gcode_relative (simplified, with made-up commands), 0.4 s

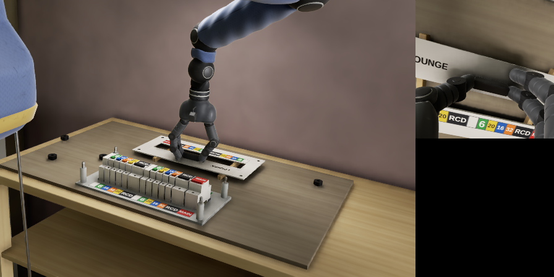R 756 -263 53, 0 1 -100, -12 99 1, 50, tips 0 -26 177, 15 47 178, -15 46 179. Base. Camera -533 -772 598, 89 32 -33, 37 -93 8

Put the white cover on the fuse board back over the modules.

G91 G1 X-0.3 Y0.7 Z19.1 A-0.1 B0.2 C0.5 S35.1
